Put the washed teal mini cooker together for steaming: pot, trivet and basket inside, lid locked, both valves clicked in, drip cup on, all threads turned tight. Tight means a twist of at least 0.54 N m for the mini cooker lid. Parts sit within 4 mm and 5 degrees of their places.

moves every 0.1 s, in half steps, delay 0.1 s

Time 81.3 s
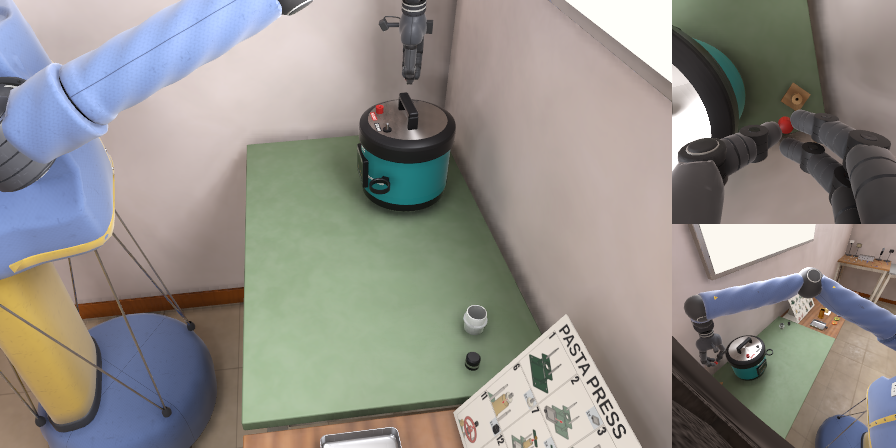C542 R545664585502599512513488598002t500486677i515516679m485507676e475569483

R446456416499474502500
R446464413499476502500e500460402
R446476416499480504500e496468407
R448490420499482504500
R460512438499488502500
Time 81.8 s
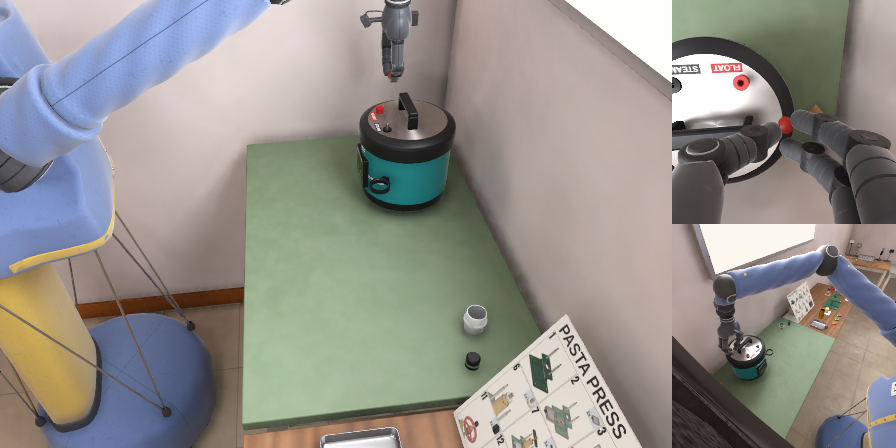C542 R531655562499599513491487599002t500486677i515516679m485507676e475558453

R474530457499492502500
R485538480
R493532493499498502500
R496516499
hold
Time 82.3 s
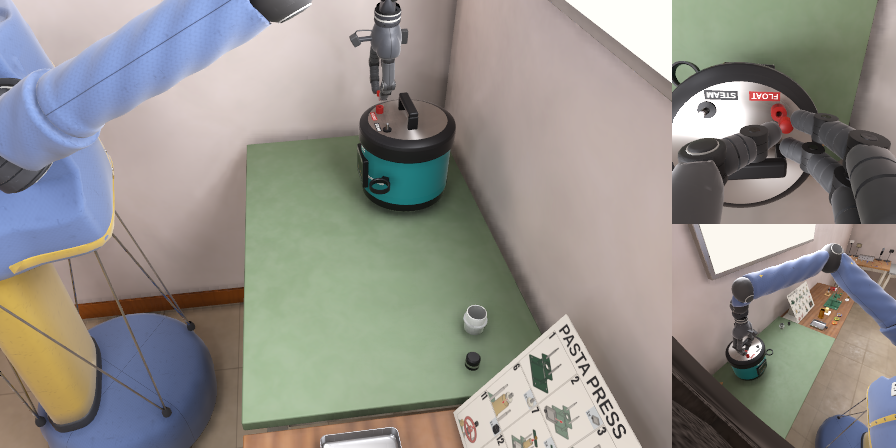C542 R526662554498599512486488598002t500486677i515516679m485507676e477561446

hold
hold
hold
hold
R498498503
hold
